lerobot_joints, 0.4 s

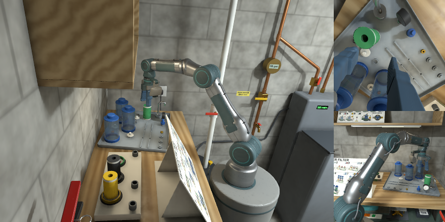R joints 14 35 65 0 81 -68, 653 -152 146, -1 0 -100, -81 59 1, 64. Torso joints 61. Base. Camera 51 1014 720, 34 -84 -42, -91 -40 7
{"j1.pos": 13.7, "j2.pos": 34.5, "j3.pos": 64.9, "j4.pos": 0.1, "j5.pos": 80.9, "j6.pos": -67.9, "grip.pos": 71, "t1.pos": 60.8, "forward.pos": 0.0, "left.pos": 0.0, "turn_left.pos": 0.0}

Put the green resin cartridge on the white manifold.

{"j1.pos": 17.7, "j2.pos": 39.4, "j3.pos": 58.3, "j4.pos": 0.0, "j5.pos": 82.1, "j6.pos": -68.1, "grip.pos": 71, "t1.pos": 60.8, "forward.pos": 0.2, "left.pos": 0.1, "turn_left.pos": 0.0}
